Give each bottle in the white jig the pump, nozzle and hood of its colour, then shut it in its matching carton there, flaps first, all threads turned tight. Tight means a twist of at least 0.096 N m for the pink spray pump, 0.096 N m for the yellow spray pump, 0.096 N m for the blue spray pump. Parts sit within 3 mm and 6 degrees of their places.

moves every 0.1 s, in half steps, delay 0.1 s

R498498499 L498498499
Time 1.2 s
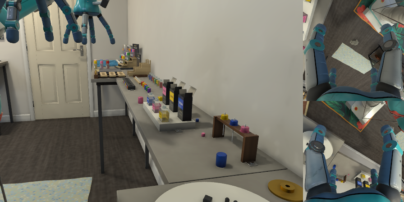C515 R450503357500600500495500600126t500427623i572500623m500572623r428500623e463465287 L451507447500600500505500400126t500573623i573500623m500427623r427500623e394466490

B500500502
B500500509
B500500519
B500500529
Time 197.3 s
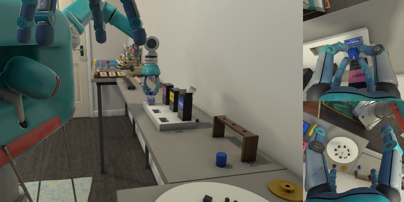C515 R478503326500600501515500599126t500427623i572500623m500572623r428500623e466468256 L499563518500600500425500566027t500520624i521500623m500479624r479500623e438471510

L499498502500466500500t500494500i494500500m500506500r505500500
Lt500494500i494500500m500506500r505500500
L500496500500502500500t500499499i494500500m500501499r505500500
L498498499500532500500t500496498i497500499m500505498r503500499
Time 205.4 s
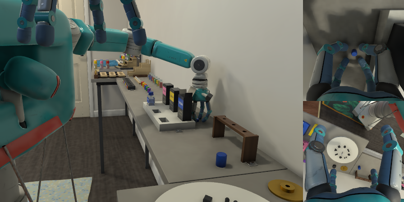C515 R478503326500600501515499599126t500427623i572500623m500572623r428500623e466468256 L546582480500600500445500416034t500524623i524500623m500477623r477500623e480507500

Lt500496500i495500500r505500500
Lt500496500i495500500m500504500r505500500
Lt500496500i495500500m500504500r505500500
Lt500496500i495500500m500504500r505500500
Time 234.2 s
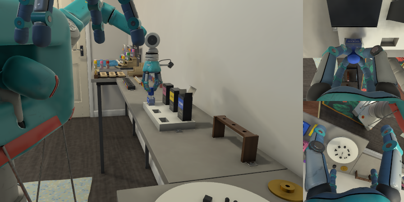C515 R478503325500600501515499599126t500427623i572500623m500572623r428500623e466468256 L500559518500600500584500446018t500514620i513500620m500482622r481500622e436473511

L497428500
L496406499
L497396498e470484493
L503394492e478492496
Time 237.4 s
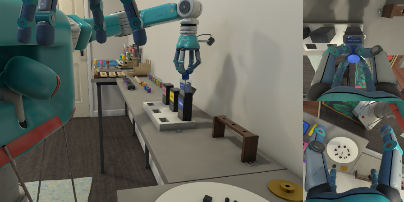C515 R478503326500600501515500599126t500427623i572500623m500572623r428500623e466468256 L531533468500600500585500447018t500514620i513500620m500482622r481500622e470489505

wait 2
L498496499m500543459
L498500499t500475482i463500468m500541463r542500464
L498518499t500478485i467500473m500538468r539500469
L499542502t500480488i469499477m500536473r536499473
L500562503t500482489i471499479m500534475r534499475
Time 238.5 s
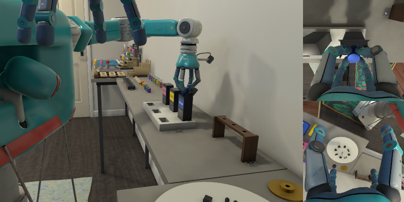C515 R478503326500600501515500599126t500427623i572500623m500572623r428500623e466468256 L532551468500600500584500446019t500515621i514500621m500482622r481500623e470494506

Lt500501500i501500500m500499500r499500500
L498496499t500502500i501500500m500498500r498500500
Lt500503500i502500500m500498500r497500500
Lt500504500i503500500m500497500r497500500
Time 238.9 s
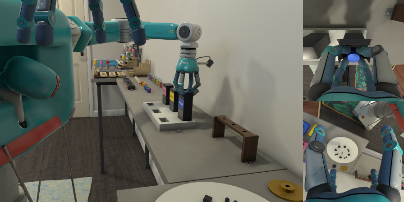C515 R478503325500600501515499599126t500427623i572500623m500572623r428500623e466468256 L532553468500600500584500446024t500517621i516500622m500479623r479500623e470496506

Lr497500500
Lt500503500m500498499
Lt500503501i501500500
Lm500499500
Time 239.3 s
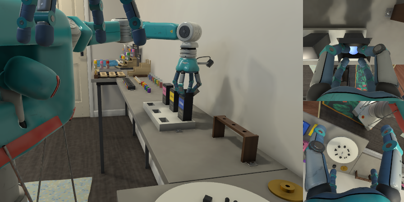C515 R478503326500600501515500599126t500427623i572500623m500572623r428500623e466468256 L532553468500600500584500446029t500519621i518500622m500477622r476500623e470496506

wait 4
Lt500503501
hold
hold
L491486499t500512501i510500500m500494500r492500499
L487472498t500515502i511500501m500493501r491500500
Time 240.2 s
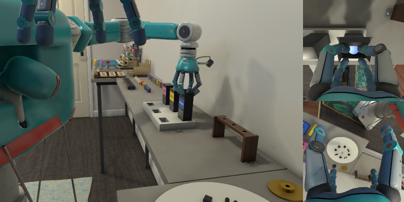C515 R478503326500600501515500599126t500427623i572500623m500572623r428500623e466468256 L532552468500600500584500446031t500520621i519500622m500476623r476500623e470496506

L488452499t500510501i510500501r494500500
L494442501t500502501
L506458509501500496500
L518482520503500490500t500498500
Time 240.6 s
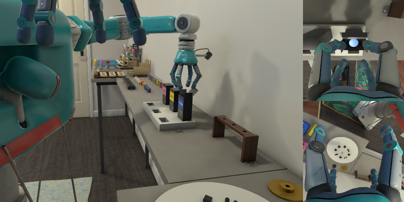C515 R478503326500600501515500599126t500427623i572500623m500572623r428500623e466468256 L530544468500600500584500446050t500533623i529500623m500470623r469500623e469492506

L527494532505500484500
L531500535504500481500
L523510526503500485500i501500500
L512524514t500496500i497500500m500505499r503500500
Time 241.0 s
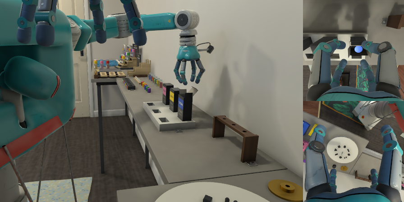C515 R478503326500600501515500599126t500427623i572500623m500572623r428500623e466468256 L536542473511599502584492446049t500531623i530500623m500470624r469500623e467491507

L502536504i496500500m500506499r504500500
L500540500t500496500
L497528493t500496500i496500500m500504500r504500500
L498510486t500496500i496500500r504500500
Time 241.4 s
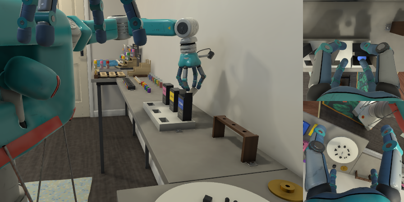C515 R478503326500600501515500599126t500427623i572500623m500572623r428500623e466468256 L538549475513599503584490446040t500528623i527500623m500474623r472500623e467493508

L497498480t500499500i499500500m500501500r501500500
L498496479t500496499i493500498m500507498r507500498
L498500479t500492497i488500496m500512495r511500496
L498502482i489500496m500512496r511500496
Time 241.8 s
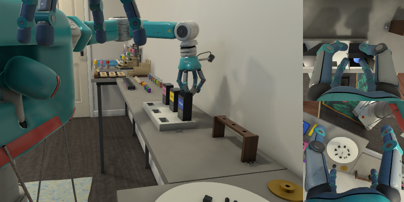C515 R478503326500600501515500599126t500427623i572500623m500572623r428500623e466468256 L537551472513599503584490446034t500524623i524500622m500477623r475500622e468494507

L500502490t500503501i504500502m500496502r497500502
L500500497m500491504
Lm500489504
L498494499m500495501
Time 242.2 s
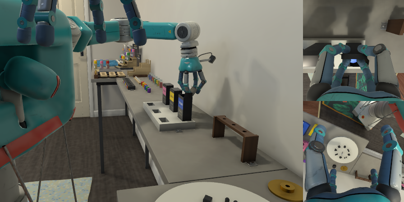C515 R478503325500600501515500599126t500427623i572500623m500572623r428500623e466468256 L537552469513599503584490446028t500522622i520500622m500481622r479500622e469495506

L498478499
L500462497503500500500
L501466488515500503500
L502480477528500506500m500501500
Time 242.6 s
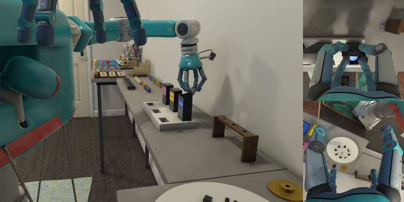C515 R478503326500600501515500599126t500427623i572500623m500572623r428500623e466468256 L538548469513599504584491446035t500524623i523500623m500476623r477500623e470494506

L506490472534500507500e558508461
L507492470536500509500e559506456
L506498472537500507500
Re500500500 L502506477534500507500e550504455
